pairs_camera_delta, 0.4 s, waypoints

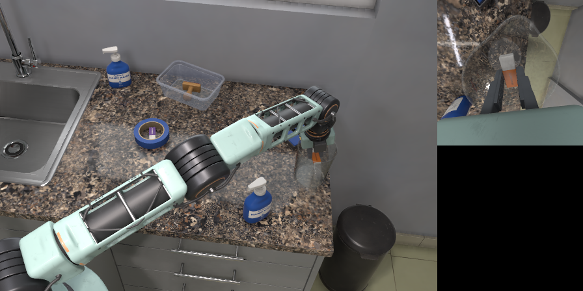R 279 33 1264, 14 57 81, 99 -16 -5, 19. Camera 1049, 2 -67 -75

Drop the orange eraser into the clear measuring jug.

position x=-1 y=+14 z=+16 rotation rx=+0.1 ry=+0.0 rz=-0.1 grip=+14
